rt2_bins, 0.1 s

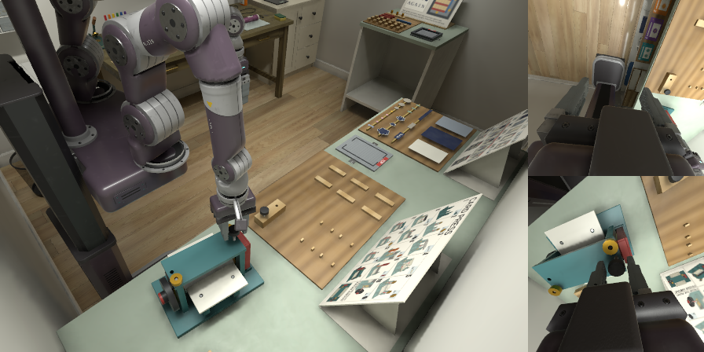R 110 -393 1029, 0 0 -100, 95 -32 0, 39. L 412 -42 1147, 0 0 -100, 0 -100 0, 94. Base. Camera -198 -769 1679, 53 49 -69, 71 -70 5

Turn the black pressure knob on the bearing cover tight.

0 128 128 128 128 128 125 255 128 128 128 128 128 128 0 128 128 128
